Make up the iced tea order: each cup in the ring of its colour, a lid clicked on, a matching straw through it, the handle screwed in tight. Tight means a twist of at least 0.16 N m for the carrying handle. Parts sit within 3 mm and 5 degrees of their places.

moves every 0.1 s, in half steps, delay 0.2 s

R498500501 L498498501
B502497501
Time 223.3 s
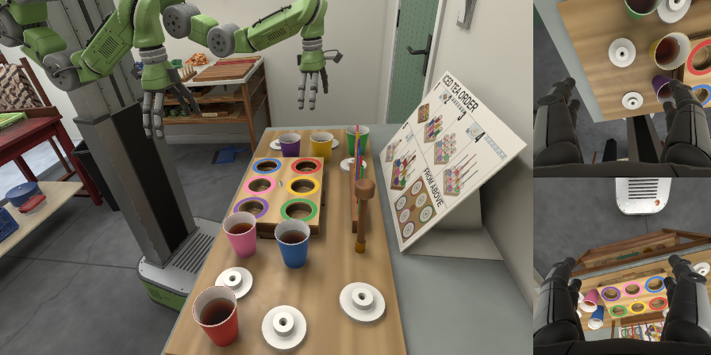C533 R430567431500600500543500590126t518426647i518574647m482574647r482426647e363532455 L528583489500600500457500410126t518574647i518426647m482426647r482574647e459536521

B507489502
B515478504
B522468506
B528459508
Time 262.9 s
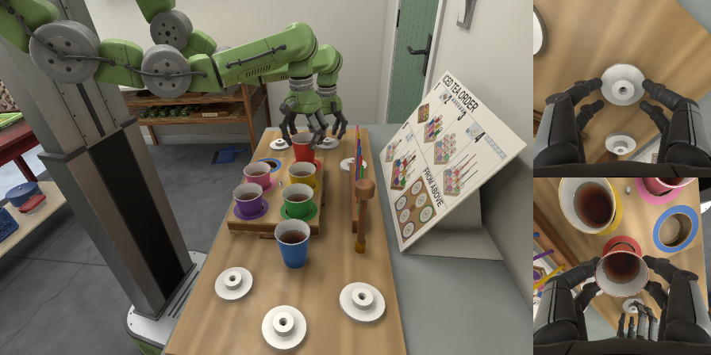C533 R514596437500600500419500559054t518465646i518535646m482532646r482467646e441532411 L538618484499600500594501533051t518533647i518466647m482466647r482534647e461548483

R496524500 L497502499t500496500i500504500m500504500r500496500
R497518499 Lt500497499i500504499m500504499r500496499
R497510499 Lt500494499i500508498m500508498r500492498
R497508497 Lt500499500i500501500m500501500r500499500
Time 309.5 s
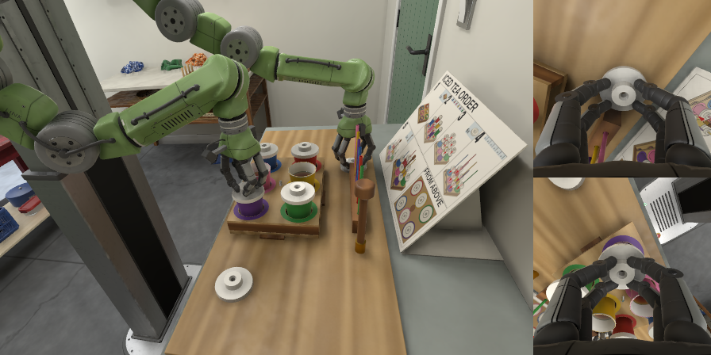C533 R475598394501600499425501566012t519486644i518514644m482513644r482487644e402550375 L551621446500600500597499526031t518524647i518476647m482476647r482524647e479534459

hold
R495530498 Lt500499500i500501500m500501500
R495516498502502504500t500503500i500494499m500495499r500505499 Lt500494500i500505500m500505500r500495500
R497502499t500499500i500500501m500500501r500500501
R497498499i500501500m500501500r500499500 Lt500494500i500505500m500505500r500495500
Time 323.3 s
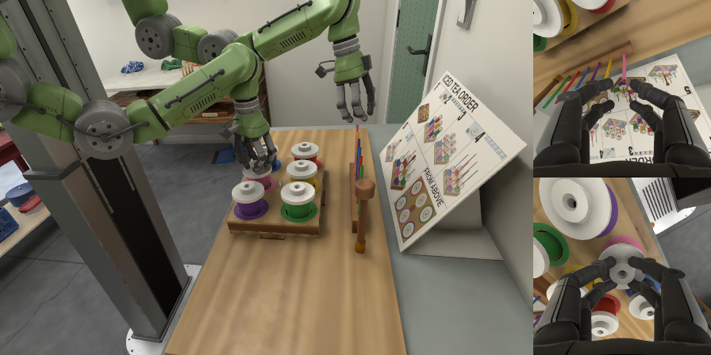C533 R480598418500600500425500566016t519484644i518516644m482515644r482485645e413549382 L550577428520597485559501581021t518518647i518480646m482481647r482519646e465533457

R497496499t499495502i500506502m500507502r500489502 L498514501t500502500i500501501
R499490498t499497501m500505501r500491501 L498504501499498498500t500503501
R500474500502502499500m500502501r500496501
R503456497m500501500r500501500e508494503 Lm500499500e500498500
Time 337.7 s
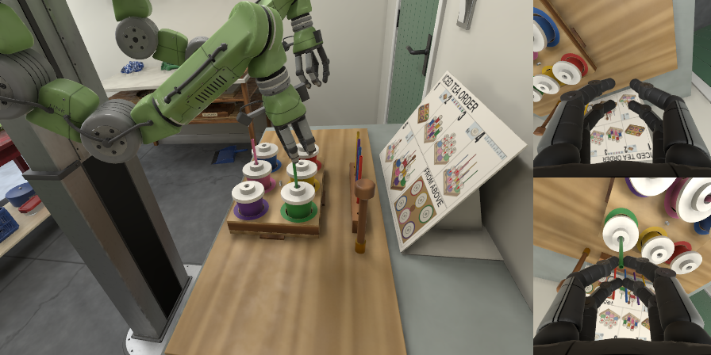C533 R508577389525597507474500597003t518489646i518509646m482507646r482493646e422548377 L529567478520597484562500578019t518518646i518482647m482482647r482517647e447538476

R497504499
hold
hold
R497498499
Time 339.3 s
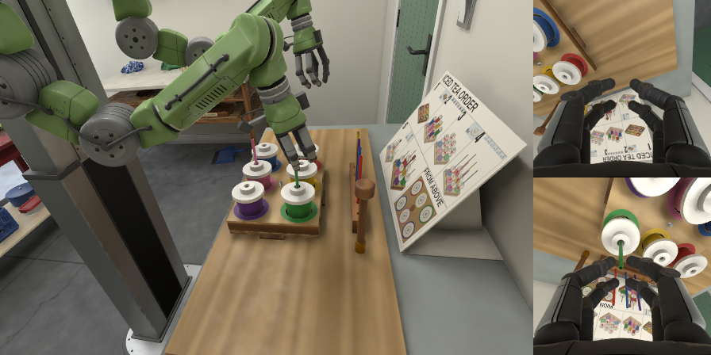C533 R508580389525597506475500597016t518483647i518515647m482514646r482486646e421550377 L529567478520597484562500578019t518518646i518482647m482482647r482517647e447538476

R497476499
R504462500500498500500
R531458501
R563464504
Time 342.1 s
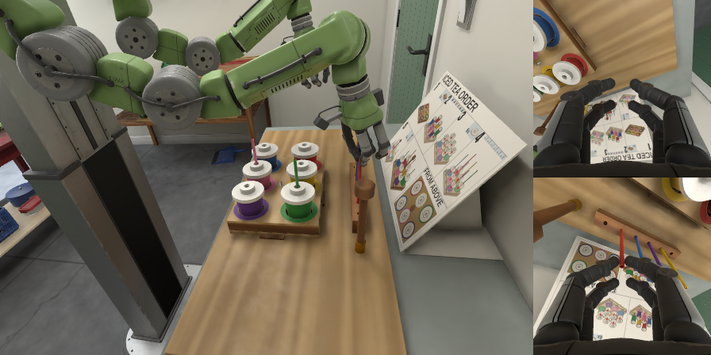C533 R545585392525597506474500597005t518490647i518511647m482513646r482488646e453537380 L529567478520597484562500578019t518518646i518482647m482482647r482517647e447538476

Rm500495500r500505500
Rt500502499i500497499m500498499r500502499
Rt500505498i500494497m500497498r500503498
R497496499m500497498r500503498
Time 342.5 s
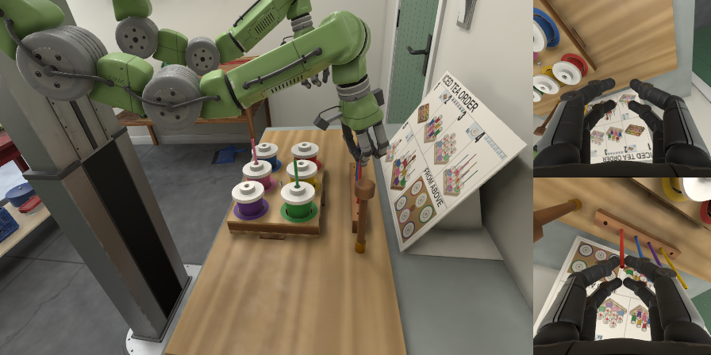C533 R545585392525597506474500597005t518490647i518511647m482508647r482493647e453537380 L529567478520597484562500578019t518518646i518482647m482482647r482517647e447538476

R497482499i500494498
R497460499
R496432500
R493410503
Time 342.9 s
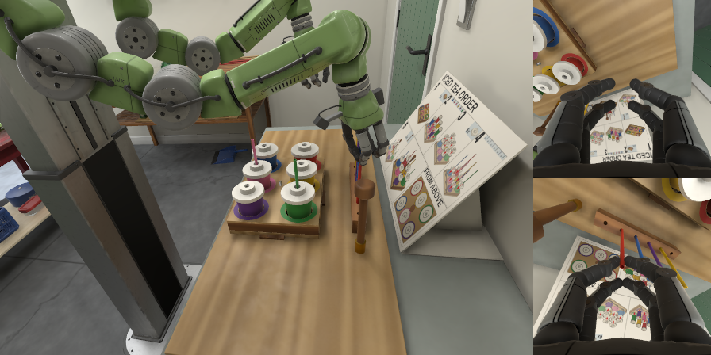C533 R545583392525597507474500597003t518491647i518510647m482507646r482494646e453536380 L529567478520597484562500578019t518518646i518482647m482482647r482517647e447538476

R485408520
R476420539
R463434563
R449444582
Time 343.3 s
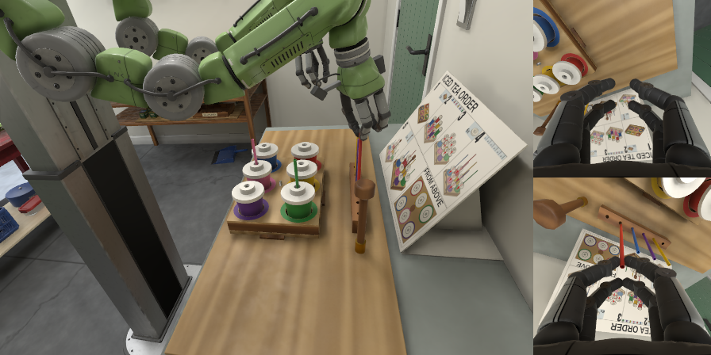C533 R544567394526596507474500597003t518491647i518510647m482507646r482494646e455532381 L529567478520597484562500578019t518518646i518482647m482482647r482517647e447538476

R441458597
R437468603
R438478605
R440488604
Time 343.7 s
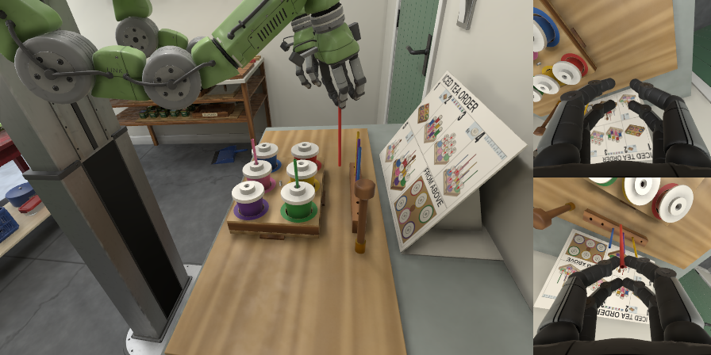C533 R534555410526596506475500597003t518491647i518510647m482507646r482494646e451530388 L529567478520597484562500578019t518518646i518482647m482482647r482517647e447538476

R446494590
R456496568
R471496544
R482496523
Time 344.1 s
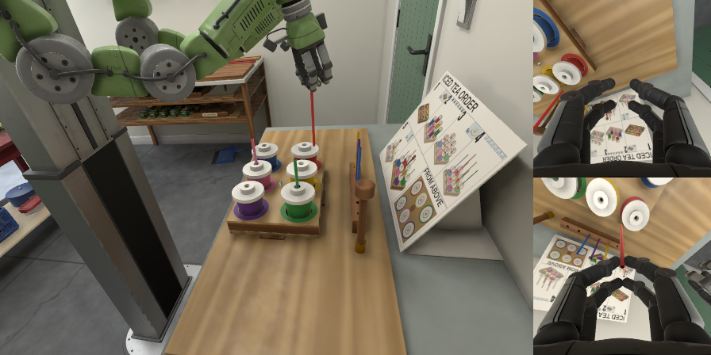C533 R522552431525597506475501597003t518491647i518510647m482507646r482494646e446530398 L529567479520597484562500578019t518518646i518482647m482482647r482517647e447538476

R491498509
hold
hold
R497498499
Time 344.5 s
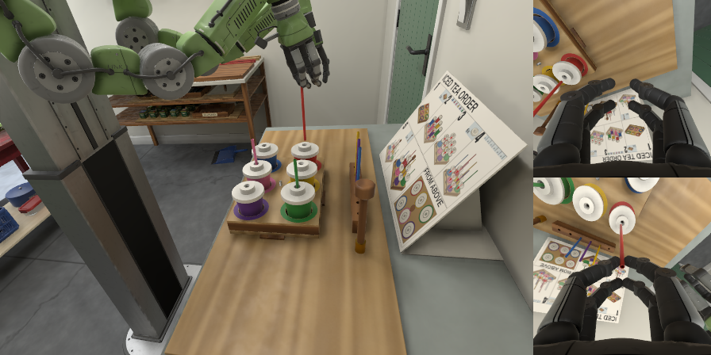C533 R518552438525597506475500597003t518491647i518510647m482507646r482494646e444530401 L529567478520597484562500578019t518518646i518482647m482482647r482517647e447538476

hold
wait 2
R496502500
R496506500
R495510502
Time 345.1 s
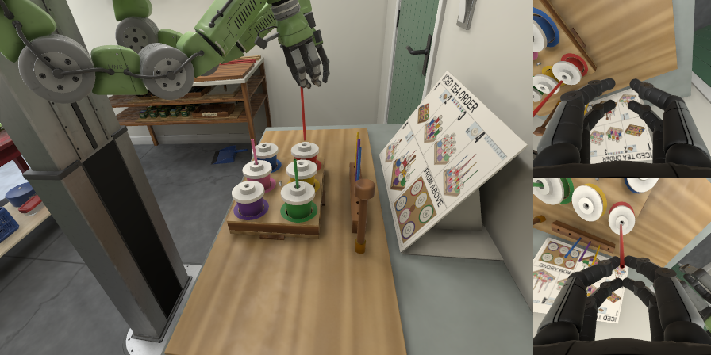C533 R518552438525597506474500597003t518491647i518510647m482507646r482494646e444529401 L529567479520597484562500578019t518518646i518482647m482482647r482517647e447538476

R495514502
R496518500
R497520497
R497522497
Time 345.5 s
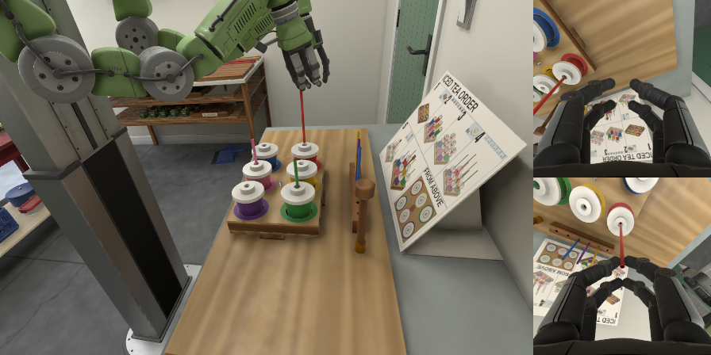C533 R518555439525597506474500597003t518491647i518510647m482507646r482494646e443531401 L529567478520597484562500578019t518518646i518482647m482482647r482517647e447538476

R497530497
R498542496
R498554496
R497562497
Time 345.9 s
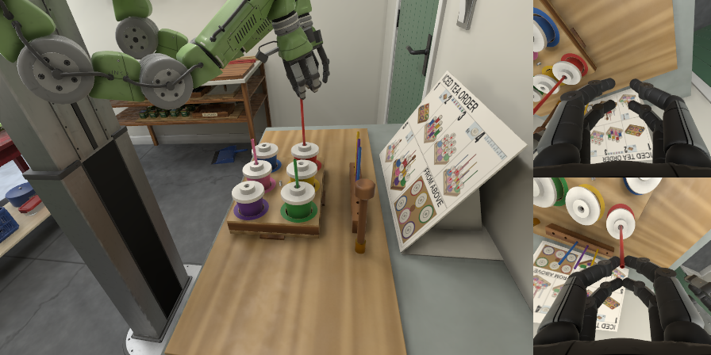C533 R518561439525597506474500597003t518491647i518510647m482507646r482494646e442534400 L529567478520597484562500578019t518518646i518482647m482482647r482517647e447538476

R496562495
R497554497
R497544497
R497532497502500499500
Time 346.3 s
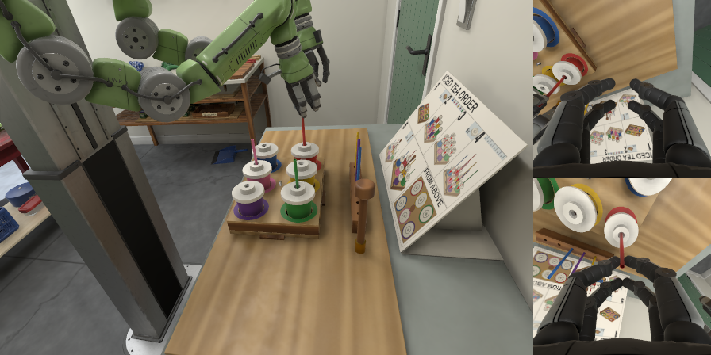C533 R518574438525597506475500597003t518491647i518510647m482507646r482494646e440540398 L529567478520597484562500578019t518518646i518482647m482482647r482517647e447538476

R497520497
R497508499
R497502499
hold
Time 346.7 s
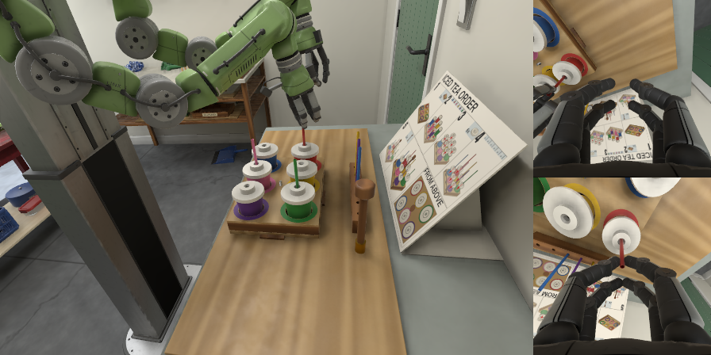C533 R518580438525597507475500597003t518491647i518510647m482507646r482494646e438543397 L529567478520597484562500578019t518518646i518482647m482482647r482517647e447538476

hold
hold
R499498498500502500500t500502499i500497499m500499499r500501499
Rt501500500i500499500m500499500r500501500
Rt500499500i500501500m500501500r500499500
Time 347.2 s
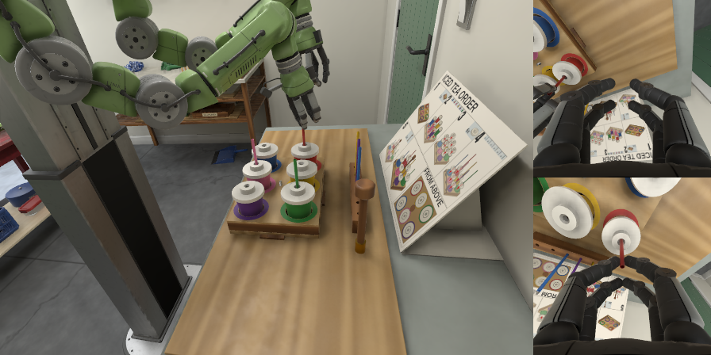C533 R518580438525597507475500597003t518491647i518510647m482507646r482494646e438543397 L529567478520597484562500578019t518518646i518482647m482482647r482517647e447538476

Rt500498500i500502500m500502500r500498500
Rt500498500i500503500m500503500r500497500
Rt500497500i500503500m500503500r500497500
Rt500494500i500506500m500508501r500492501
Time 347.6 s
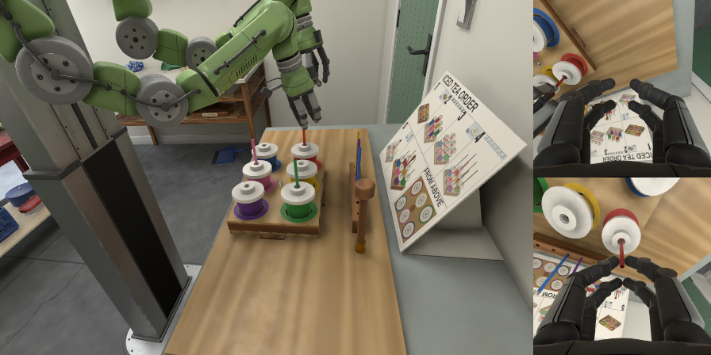C533 R518580438525597507475500597007t518489647i518512647m482508646r482492646e438543397 L529567478520597484562500578019t518518646i518482647m482482647r482517647e447538476

hold
R497494497r500494500
R497488497r500497500
R497476499m500501500r500498500
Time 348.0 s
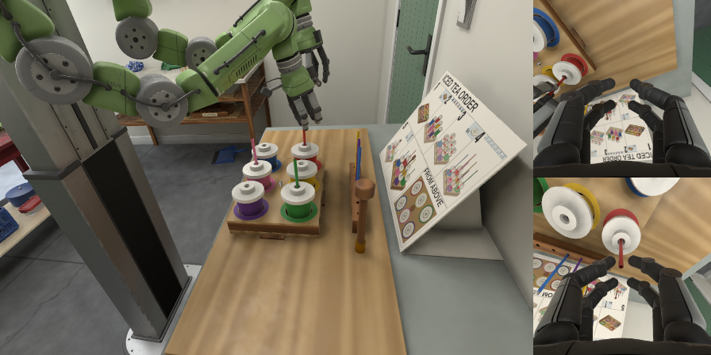C533 R518580438525597507475500597018t518483647i518517647m482516647r482485647e438543397 L529567478520597484562500578019t518518646i518482647m482482647r482517647e447538476

R502464495
R516460477i500500499
R531466453
R553478428
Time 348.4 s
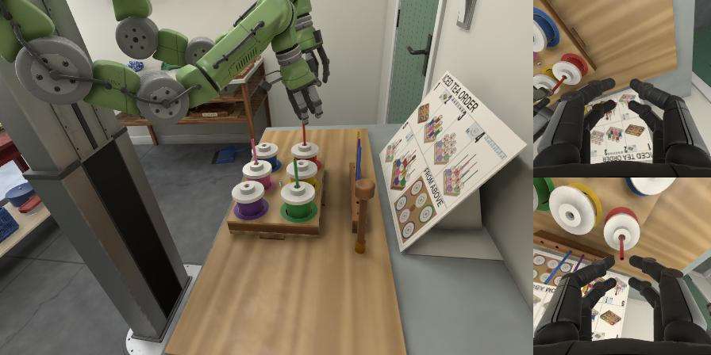C533 R518575437525597507475500597019t518483647i518518647m482517647r482483646e439541398 L529567478520597484562500578019t518518646i518482647m482482647r482517647e447538476

R568488408
R577496399
R576504400
R569516405
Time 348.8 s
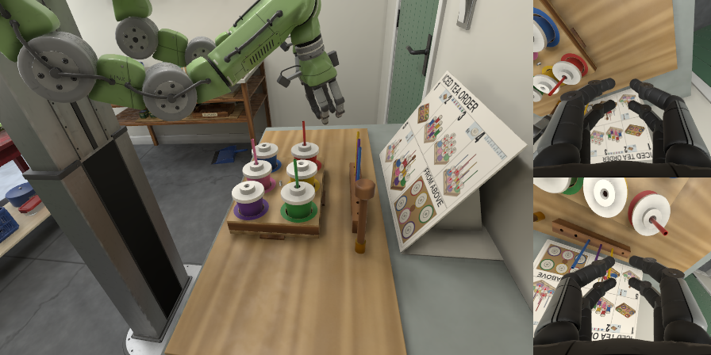C533 R531571422525597507475499597019t518483647i518518646m482517647r482483647e446538393 L529567478520597484562500578019t518518646i518482647m482482647r482517647e447538476

R560524418
R539538445
R516546473
R502542490
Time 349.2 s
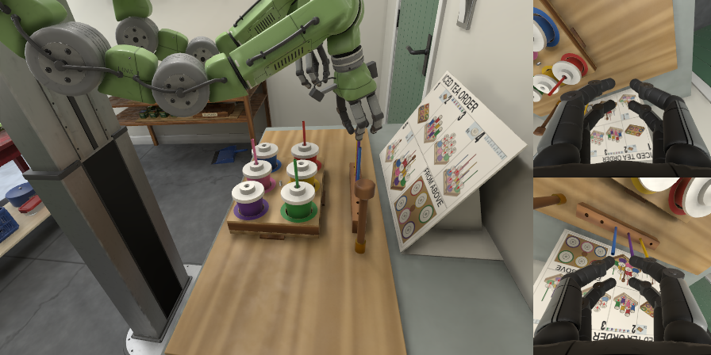C533 R545575403524597507475499597019t518483647i518518646m482517647r482483647e455533386 L529567478520597484562500578019t518518646i518482647m482482647r482517647e447538476

R497526499
R496512502
hold
hold
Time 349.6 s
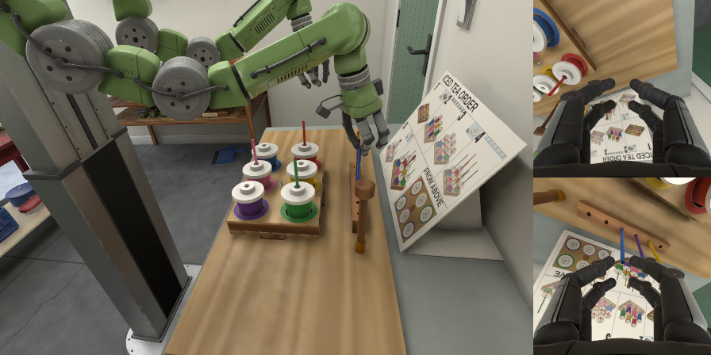C533 R547583402525597507475500597019t518483647i518518646m482517647r482483647e456534384 L529567478520597484562500578019t518518646i518482647m482482647r482517647e447538476

hold
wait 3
R496502500t500506500i500496500m500495500r500505500
R496506500
Rt500506500i500496500m500494500r500505500
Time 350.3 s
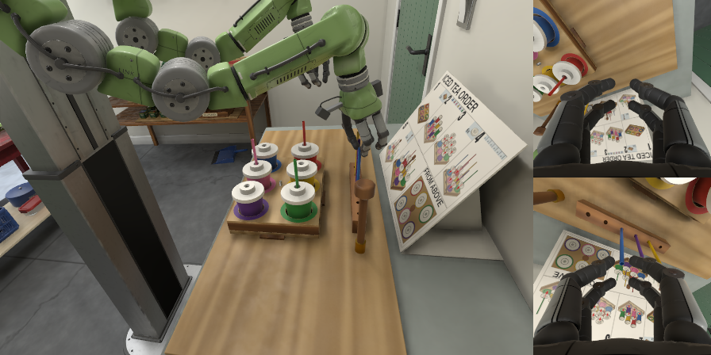C533 R547583402525597507475500597019t518483647i518518646m482517647r482483647e456535384 L529567478520597484562500578019t518518646i518482647m482482647r482517647e447538476

R497502499t500506500i500496500m500494500r500505500
Rt500506500i500496500m500494500r500505500
Rt500506500i500496500m500494500r500505500
Rt500501500i500501500m500495500r500505500
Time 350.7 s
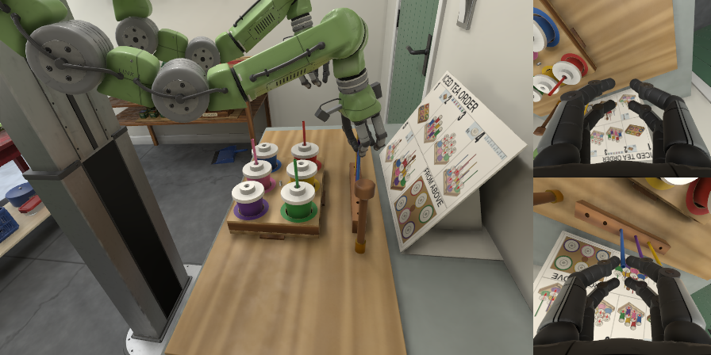C533 R547585402525597507475500597006t518491647i518513646m482510647r482489647e455535384 L529567478520597484562500578019t518518646i518482647m482482647r482517647e447538476

Rt500503499i500498499m500498499r500502499
Rt500504498i500494498m500496498r500504498
hold
Rt500504498i500493498m500495498
R497496497i500494498
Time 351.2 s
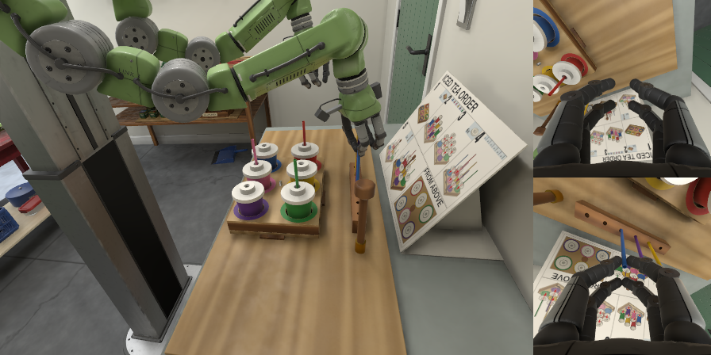C533 R547585402525597507475500597004t518494647i518513647m482506647r482492646e455535384 L529567478520597484562500578019t518518646i518482647m482482647r482517647e447538476

R497480497
R497458499m500496498
R496428500
R489408505
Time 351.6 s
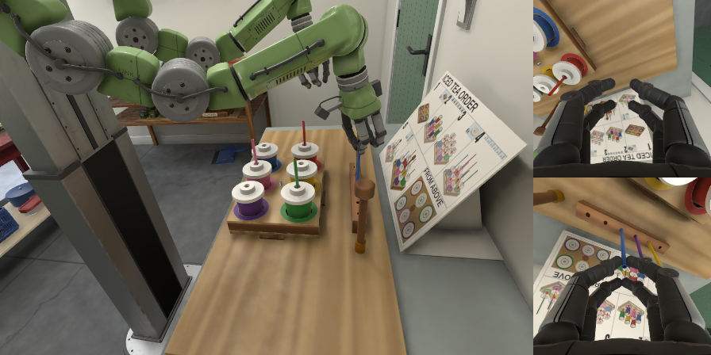C533 R547582402525597507475500597003t518494647i518513647m482506647r482493646e455535384 L529567478520597484562500578019t518518646i518482647m482482647r482517647e447538476

R474410516
R454422530
R431436547
R413448561
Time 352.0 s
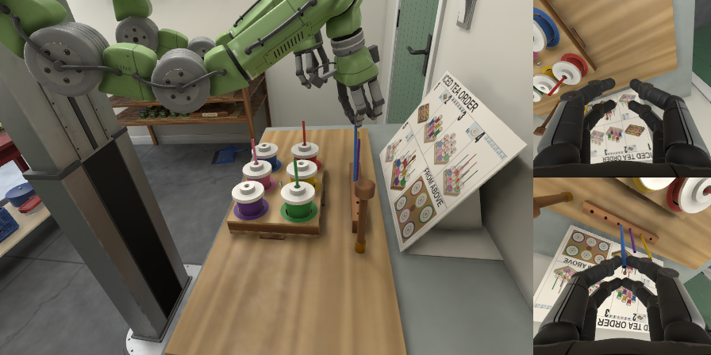C533 R543565404526596507475500597003t518494647i518513647m482505646r482493646e456531385 L529567478520597484562500578019t518518646i518482647m482482647r482517647e447538476

R401462571
R395472574
R392480577
R392486577
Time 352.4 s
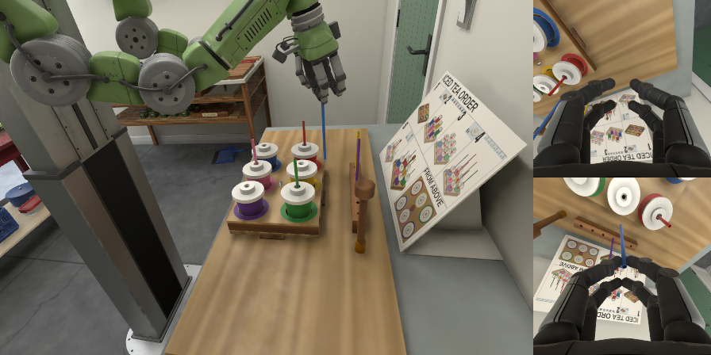C533 R525555417526596507475500597003t518494647i518513647m482505646r482493646e447533390 L529567479520597484562500578019t518518646i518482647m482482647r482517647e447538476

R392492577
R395496574
R408498564
R425500552
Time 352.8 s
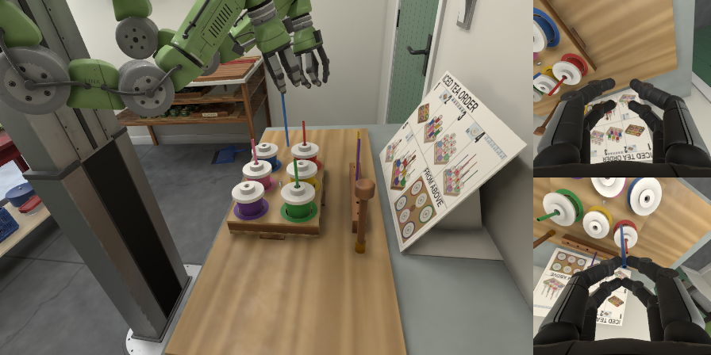C533 R503552434526596507475500597003t518494647i518513647m482505646r482493646e434535395 L529567478520597484562500578019t518518646i518482647m482482647r482517647e447538476

R448500535
R469500518
R485500507
hold
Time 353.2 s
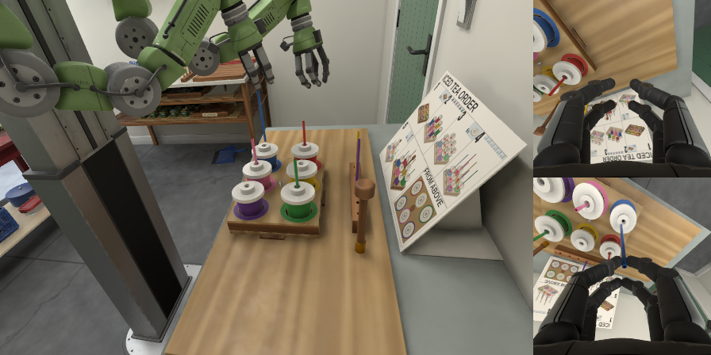C533 R489552443526596506475500597003t518494647i518513647m482505646r482493646e425535398 L529567479520597484562500578019t518518646i518482647m482482647r482517647e447538476

hold
R497498499500498500500
hold
hold
